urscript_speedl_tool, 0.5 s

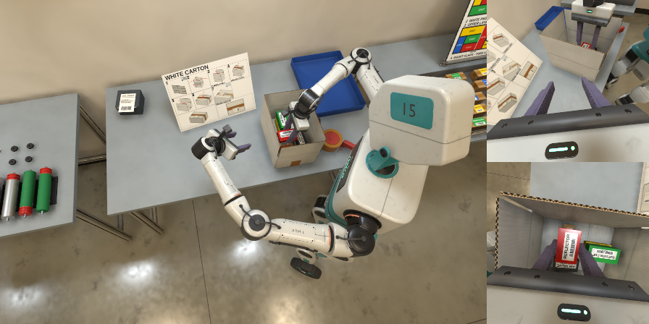R 218 1124 665, -16 99 -3, -21 0 98, 53. L 0 1009 568, 48 71 52, 73 0 -68, 70. Base. Camera 1264, 1 91 42, 100 -1 0

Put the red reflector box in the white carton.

speedl(in_tool([-0.020, -0.001, 0.114, 0.00, 0.00, 0.00]), a=5) # right
rq_move(168) # right
speedl(in_tool([0.000, 0.000, 0.000, 0.00, 0.00, 0.00]), a=5) # left
rq_move(115) # left
set_base([0.000, 0.000, 0.000])
